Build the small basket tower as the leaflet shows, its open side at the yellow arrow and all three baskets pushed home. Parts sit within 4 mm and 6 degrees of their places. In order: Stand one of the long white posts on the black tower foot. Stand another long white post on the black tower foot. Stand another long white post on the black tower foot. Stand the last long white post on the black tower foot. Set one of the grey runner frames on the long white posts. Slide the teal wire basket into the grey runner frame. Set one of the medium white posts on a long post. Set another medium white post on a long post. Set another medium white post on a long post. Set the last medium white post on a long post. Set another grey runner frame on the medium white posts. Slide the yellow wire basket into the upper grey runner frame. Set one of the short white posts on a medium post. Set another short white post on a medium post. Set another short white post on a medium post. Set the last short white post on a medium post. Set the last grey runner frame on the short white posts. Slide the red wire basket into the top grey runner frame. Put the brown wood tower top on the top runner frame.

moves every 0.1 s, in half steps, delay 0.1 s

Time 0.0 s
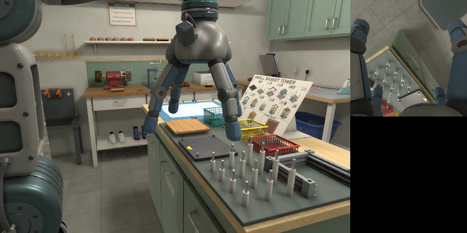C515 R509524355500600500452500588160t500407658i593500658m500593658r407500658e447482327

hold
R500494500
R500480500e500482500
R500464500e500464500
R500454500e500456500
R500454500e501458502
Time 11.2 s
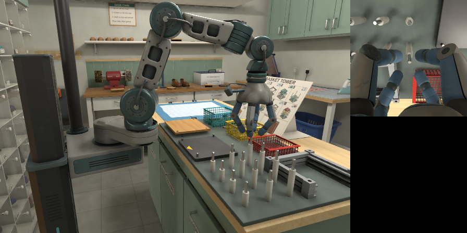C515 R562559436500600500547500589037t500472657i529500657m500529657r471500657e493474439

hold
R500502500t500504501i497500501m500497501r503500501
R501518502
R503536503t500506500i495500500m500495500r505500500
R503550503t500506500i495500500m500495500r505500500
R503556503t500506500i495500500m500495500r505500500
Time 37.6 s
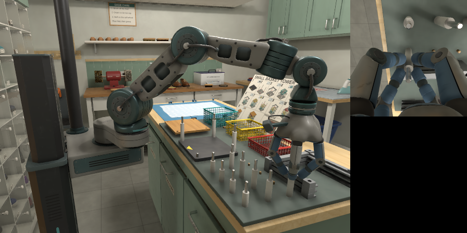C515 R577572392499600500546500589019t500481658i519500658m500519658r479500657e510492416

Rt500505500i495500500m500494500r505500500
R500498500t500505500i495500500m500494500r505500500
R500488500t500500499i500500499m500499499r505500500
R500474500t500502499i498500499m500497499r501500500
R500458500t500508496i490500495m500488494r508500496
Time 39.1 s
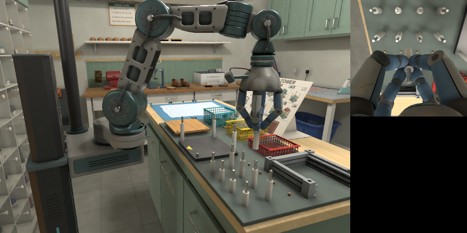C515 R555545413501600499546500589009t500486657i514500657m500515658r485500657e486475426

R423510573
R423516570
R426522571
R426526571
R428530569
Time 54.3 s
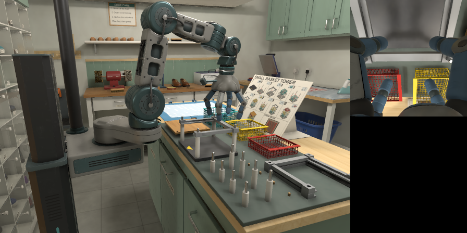C515 R548554481499600501547500588101t500440657i560500657m500560657r440500657e486471450

R517498603500498500500
R515506604500498500500
R514510602499498498500
R515512604499498498500e539520564
R515514604502496499500
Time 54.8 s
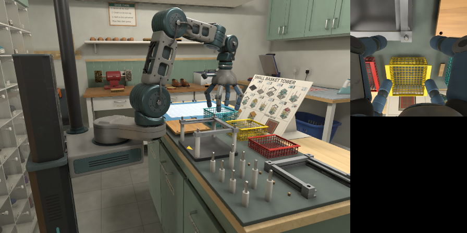C515 R552553506499600500546500589102t500439658i560500657m500560657r439500657e495473465

R515514601
R514516602502498499500
R514518602
R514518600502498499500
R514516597
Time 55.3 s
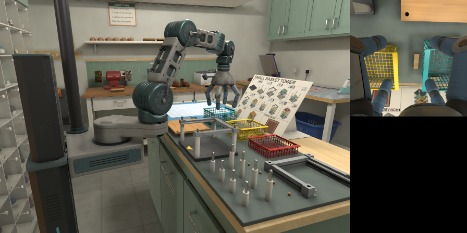C515 R556557534499600500544500590102t500439658i560500657m500560657r439500657e505480485

R514516590502498499500
R510514579
R509512565499498498500
R509510552
R506508539
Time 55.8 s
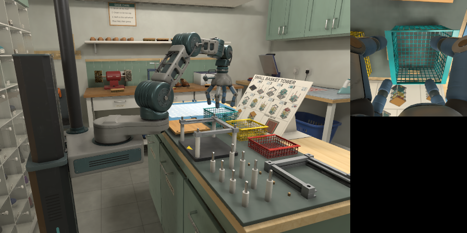C515 R559561557499600500542500591102t500439658i560500657m500560657r439500657e511489504

R505506525502500499500
R502502512
R501500504
hold
hold
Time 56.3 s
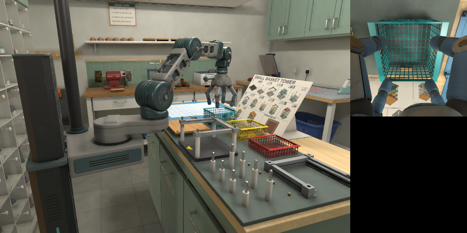C515 R560562563500600500542500591102t500439658i560500657m500560657r439500657e512492509

R499514498
R499530498
R500542500
R500544500
R500538500
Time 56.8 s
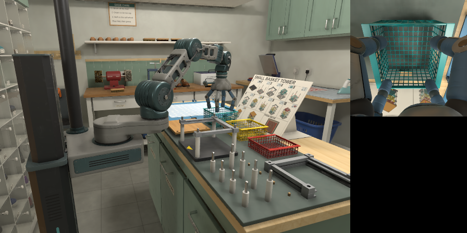C515 R560569563500600500542500591102t500439658i560500657m500560657r439500657e513493510

R502526499
R502514499
R500504500
hold
hold
R500500500t500494500i506500500m500507500r494500500
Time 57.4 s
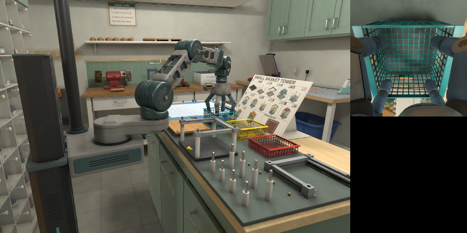C515 R560574563500600500542500591102t500439658i560500657m500560657r439500657e513495510

R500502500t500487500i513500500m500514500r487500500
hold
Rm500508500
Ri508500500m500507500r493500500
Rt500494499i509500500m500508500
Rt500493499i510500499m500509499r491500499
Rt500492499i511500499m500510499r490500499
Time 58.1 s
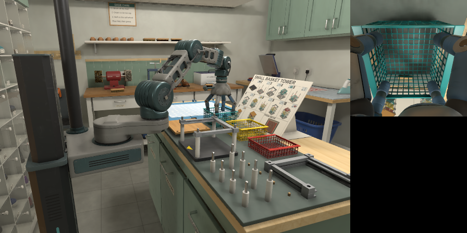C515 R560574563500600500542500591118t500431658i567500658m500568658r432500658e513495510

R500498500t500491498i512500498m500511498r489500498
R500488500t500490498i514500498m500512498r488500498
R500474500t500489498i515500498m500513498r487500498
R497458497t500488498i516500497m500514497r486500497
R497448490i517500497m500515497r485500497e493488485
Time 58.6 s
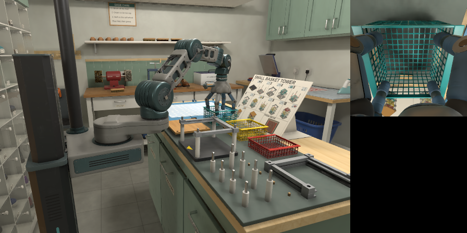C515 R560571563500600500542500591118t500431658i567500659m500568658r432500658e513494510

R493434475t500487498i518500497m500516497r484500497
R486426457t500486498i520500496m500517497r483500497
R476426439t500485497i521500495m500519496r482500496
R471434423500502500500t500484497i522500495m500520496r481500496
R470444413i523500495m500521496r480500496
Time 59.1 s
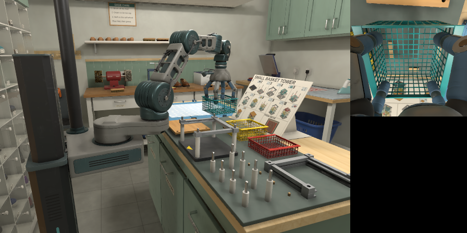C515 R556553552500600500542500591118t500431658i567500658m500568658r432500658e508486501

R468452407t500483496i524500494m500522495r479500495
R467460406t500482496i525500494m500523495r478500495
R466464404498502501500t500481496i526500494m500524495
R464470403t500480495i528500493m500525494r476500494
R463474401498502501500t500479495i529500493m500526494r475500494
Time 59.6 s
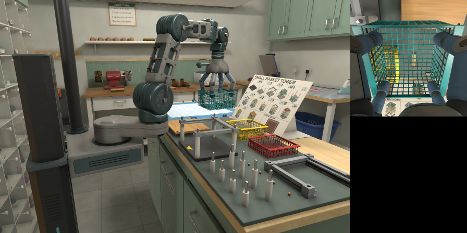C515 R548541528501600501544499590118t500431658i567500658m500568658r432500658e497475479

R465478400t500478495i530500492m500527493r474500493
R465482400498502501500i531500492m500528493
R463486398t500477495i532500491r473500493
R463490398498502501500t500476494i533500490m500530492r472500492
R463496398t500475494i534500490r471500492
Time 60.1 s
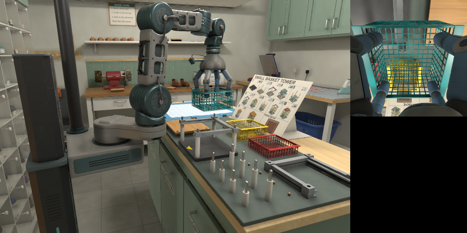C515 R538537501501600500545499589119t500431658i568500658m500568658r432500658e483470457

R466500401500502503500i536500489m500532491r470500491
R468506410t500474493i537500489r469500491
R472512422498502501500t500473493i538500488m500533490r468500491
R478520441t500472493i539500488m500534490r467500491e467502463
R486528460500502500500t500471492i540500487m500535489r466500490
